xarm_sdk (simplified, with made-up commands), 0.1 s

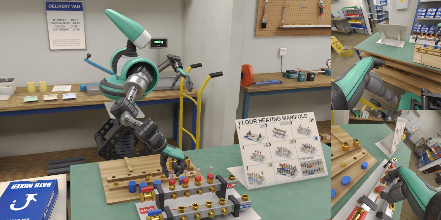R 17 -766 150, 0 0 -100, 99 13 0, 22, tips 15 28 125, 24 65 125, 6 64 125, -10 40 66, -22 39 60. L 336 22 263, -39 -38 -84, -66 75 -3, 96, tips 15 12 123, 21 -106 124, 4 -106 125, -13 -107 122, -28 -104 102. Base. Camera -313 -1709 724, 29 90 -31, 95 -30 1
right.set_servo_cartesian([16.8, -766.1, 150.1, 179.8, 0.2, 97.4])
right.set_gripper_position(192)
right.move_thumb(15.2, 28.1, 124.8)
right.move_index(24.0, 65.1, 125.2)
right.move_middle(5.8, 64.4, 125.1)
right.move_ring(-9.6, 40.3, 65.8)
right.move_little(-21.5, 38.6, 59.6)
left.set_servo_cartesian([335.8, 21.8, 263.3, -177.9, -32.5, -139.7])
left.set_gripper_position(850)
left.move_thumb(15.1, 12.0, 123.1)
left.move_index(21.1, -105.7, 124.2)
left.move_middle(4.0, -106.2, 125.3)
left.move_ring(-12.5, -106.9, 121.5)
left.move_little(-28.1, -104.4, 102.2)
base.move(0.0, 0.0, 0.0)

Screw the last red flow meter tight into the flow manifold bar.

right.set_servo_cartesian([17.4, -767.1, 149.7, 180.2, 0.4, 96.9])
right.set_gripper_position(111)
right.move_thumb(15.2, 34.1, 123.8)
right.move_index(24.0, 61.1, 125.2)
right.move_middle(6.8, 60.4, 125.1)
right.move_ring(-9.7, 40.4, 65.4)
right.move_little(-21.3, 38.6, 59.6)
left.set_servo_cartesian([336.1, 21.6, 263.3, -177.9, -32.5, -139.8])
base.move(-0.1, 0.1, 0.0)
